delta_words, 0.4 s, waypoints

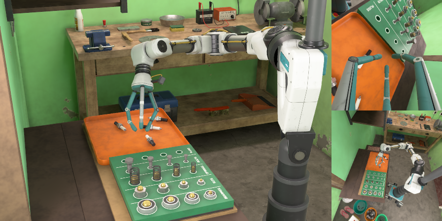R -93 727 1451, -2 76 -66, -84 -37 -40, 35, tips 0 -24 200, 21 12 200, -21 12 200. Base. Camera 825, 0 41 91, 100 1 0

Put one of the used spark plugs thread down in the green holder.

R left 74 down 26 away 111 tipaway 32 ccw 3i500500500m500500500 B500500500
